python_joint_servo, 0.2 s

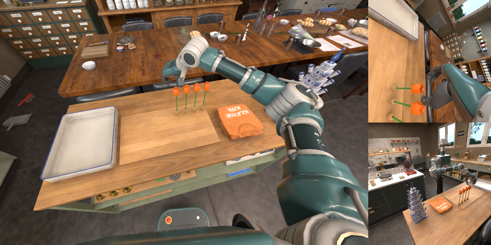R joints 78 30 -72 89 68 -62 -15, 645 -1 242, 31 -15 -94, 41 91 0, 48, tips 15 16 125, 24 78 125, 7 78 125, -10 40 66, -22 39 60. Torso joints 769. Base. Camera 128 -8 641, 59 -4 -81, -7 -100 0
arm.servo_j([1.358, 0.530, -1.254, 1.555, 1.181, -1.077, -0.259])
arm.gripper.move(0.048)
arm.move_thumb(0.015, 0.016, 0.125)
arm.move_index(0.024, 0.078, 0.125)
arm.move_middle(0.007, 0.078, 0.125)
arm.move_ring(-0.010, 0.040, 0.066)
arm.move_little(-0.022, 0.039, 0.060)
torso.move(0.769)
base.move(0.000, 0.000, 0.000)

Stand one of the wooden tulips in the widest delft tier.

arm.servo_j([1.341, 0.535, -1.258, 1.559, 1.169, -1.062, -0.258])
arm.move_thumb(0.015, 0.015, 0.125)
arm.move_middle(0.006, 0.078, 0.125)
arm.move_little(-0.021, 0.039, 0.060)
